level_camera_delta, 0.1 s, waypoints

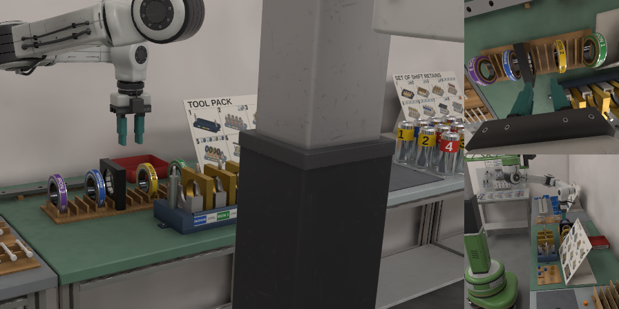R -247 396 1594, 0 100 0, 83 0 56, 36. Base. Camera 584, 1 26 97, 100 -5 0

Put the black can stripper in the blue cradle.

R471501511500497501500 B500500500
